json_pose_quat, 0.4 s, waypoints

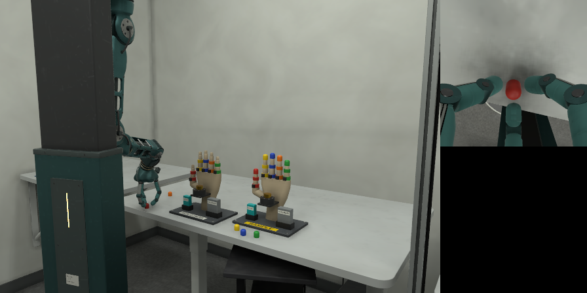R 308 42 25, 0 0 -100, -52 -85 0, 29, tips 0 -23 153, 19 11 152, -20 11 152. Base. Camera -947 -744 459, 93 34 -14, 34 -94 0
{"arm": {"position": [0.308, 0.042, 0.025], "rotation": [0.001, 0.962, -0.272, -0.001], "gripper": 0.029, "thumb": [0.000, -0.023, 0.153], "index": [0.019, 0.011, 0.152], "middle": [-0.020, 0.011, 0.152]}, "base": [0.000, 0.000, 0.000]}

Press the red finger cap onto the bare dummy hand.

{"arm": {"position": [0.308, 0.042, 0.019], "rotation": [0.000, 0.962, -0.272, 0.000], "gripper": 0.027, "thumb": [0.000, -0.020, 0.153], "index": [0.018, 0.010, 0.153], "middle": [-0.018, 0.010, 0.152]}, "base": [0.000, 0.000, 0.001]}
